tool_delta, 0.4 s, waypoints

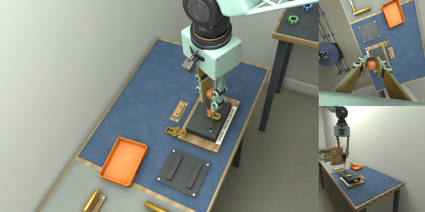R 45 762 543, 0 100 0, -58 0 82, 32. Camera 990, -11 82 57, 99 13 0

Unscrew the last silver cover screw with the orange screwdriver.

R500500506501500463469
